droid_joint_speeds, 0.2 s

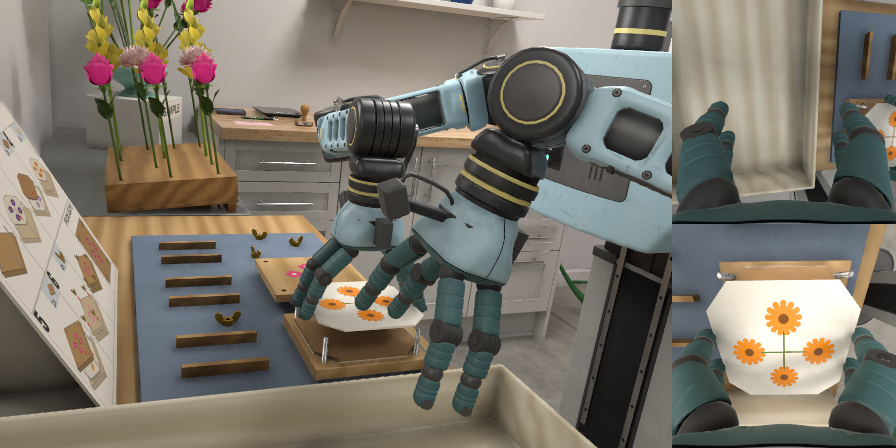R joints 70 19 -77 105 -107 100 82, 395 -6 74, 0 0 -100, -100 0 0, 112, tips 19 -76 125, 19 75 125, -19 75 125, -19 -76 125. L joints 57 67 -51 127 -105 88 -35, 447 224 147, 30 -12 -94, -1 -99 12, 112, tips 19 66 131, 19 -66 131, -19 -66 131, -19 66 131. Torso joints 648. Base. Camera 674 623 376, -34 -90 -28, -94 33 9

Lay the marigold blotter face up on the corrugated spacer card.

[-0.10, 0.20, -0.05, 0.11, -0.08, -0.10, -0.08, 0.00, 0.000, 0.000, 0.000, 0.000, 0.000, 0.000, 0.000, 0.000, 0.000, 0.000, 0.000, 0.000, 0.00, 0.00, 0.00, 0.00, 0.00, 0.00, 0.00, 0.00, 0.000, 0.000, 0.000, 0.000, 0.000, 0.000, 0.000, 0.000, 0.000, 0.000, 0.000, 0.000, 0.000, 0.000, 0.000, 0.00]
